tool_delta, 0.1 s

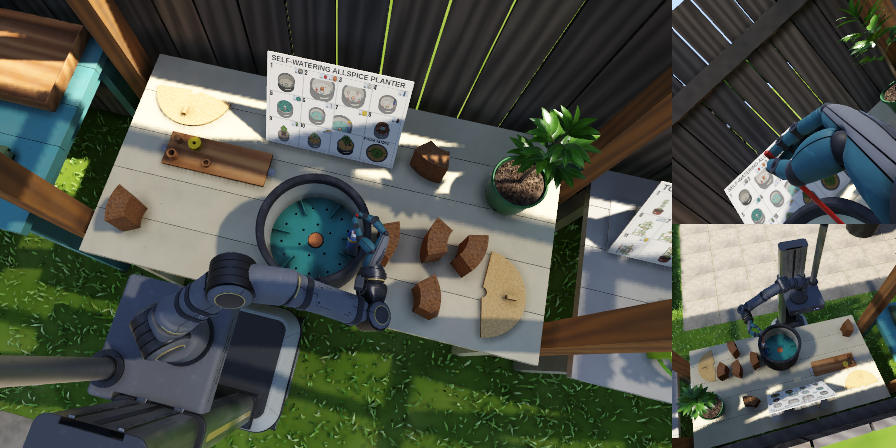R 49 1005 308, -59 0 81, 81 0 59, 1, tips 12 31 104, 17 45 105, 4 46 105. Base. Camera 1395, 0 96 28, 100 0 0

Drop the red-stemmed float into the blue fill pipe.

R477501501500500500499t500508497i500494498m500496498 B500500500
